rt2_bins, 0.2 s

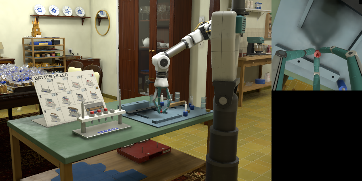R 416 -316 47, 0 0 -100, -43 -90 0, 14, tips 0 -11 199, 12 7 199, -13 7 199. Base. Camera -200 1322 507, 42 -89 -19, -90 -43 0

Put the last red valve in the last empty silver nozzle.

0 129 129 134 152 120 131 255 128 128 128 128 128 128 128 128 128 128 128 128
